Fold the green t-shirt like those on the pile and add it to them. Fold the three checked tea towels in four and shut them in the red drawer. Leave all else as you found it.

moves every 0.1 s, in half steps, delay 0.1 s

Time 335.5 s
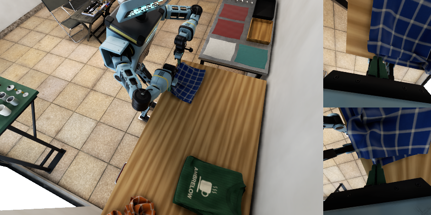C560 R502748431500600500591500458002e464680366 L522748501500600500465500406002e553685570

R510448500500498497500 L517446497500500497500e505460504
R510442500500498497500 L518442498500500497500
R510436500498498496500 L520434497498502496500
R512430501498498496500 L522428496498502496500
R514424501498496496500 L524424498498500496500
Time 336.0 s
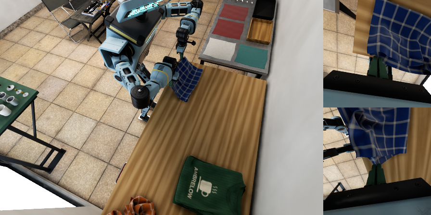C560 R504732432504600499592496460002e464672366 L527732500503600498464500407002e554676572

R516420499496496495500e505450506 L524420498498500496500
R516416499496496495500 L524416498499502494500
R517414497497498493500 L524412495499502494500e496444502
R520412497495498489500 L524410495497500490500
R522408496493498485500 L526406494494500484500
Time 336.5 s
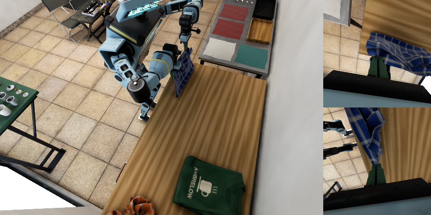C560 R509709431510599496592489463002e465660367 L534708499508600497463500407002e553663573

R522408496493500483500 L528406495493500483500
R524408495492502480500 L528406495491500481500
R524408495492500480500e492450511 L525406496492500480500
R525408496493500483500e494448515 L525406496494500481500e480436508
R524410498493500483500 L525406496494500481500e472426512
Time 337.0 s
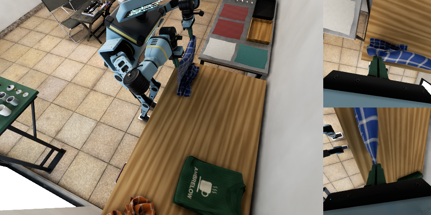C560 R515683430527596490589471465002e464647369 L541682497526596490463500407002e551649574

R524410495493500483500 L524408498491500481500e474442508
R524412495493500483500 L522412496491500481500e481460506
R525418496493500483500 L522416496493500483500e484466498
R522422496493500483500 L520418497494500484500e484466496
R521426495493500485500 L520424497494500484500e484468496
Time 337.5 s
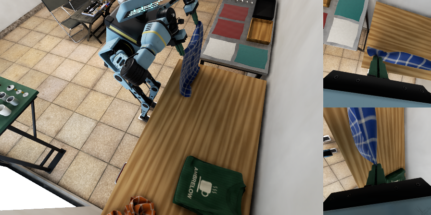C560 R521658429542589484583455467002e463635374 L548657496541590483463500407002e545634576

R520432497495500486500 L517430497495500486500
R520438497495500486500 L514434498495500486500
R517448497494500488500 L513444499497500488500
R514454498495500489500 L511452498495500489500
R508474499 L507472497
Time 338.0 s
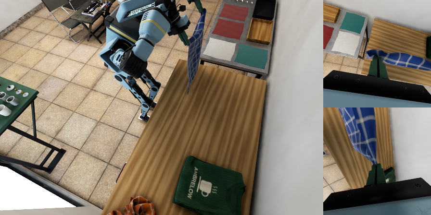C560 R526641428552583479577444470002e463628378 L552639496552583480463500407002e541627574

R503492500
hold
hold
hold
hold
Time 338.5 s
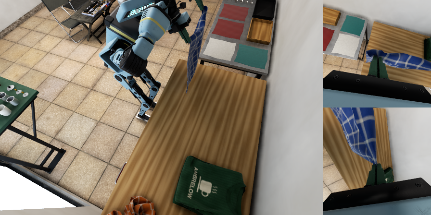C560 R527639428553582479576443470002e463627379 L552637496553582479463500407002e540626574

B494500500
B481501500
B467502500
R486494505500500497500 B454503500
B446503500
